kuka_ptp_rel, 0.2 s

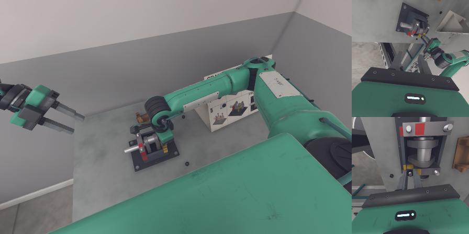R joints 73 33 -95 125 -110 87 -4, 401 -82 123, 0 -1 -100, 99 14 0, 16. L joints 87 59 -83 116 -56 75 62, 461 170 314, -27 -56 -78, 23 -82 52, 44. Torso joints 781. Base. Head -22 54. Camera 123 -27 682, 54 -22 -81, -37 -93 0

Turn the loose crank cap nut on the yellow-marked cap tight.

R: PTP_REL {A1 -2.71, A2 0.17, A3 2.90, A4 -0.11, A5 -0.96, A6 2.29, A7 22.85}
R: GRIP(0.0)
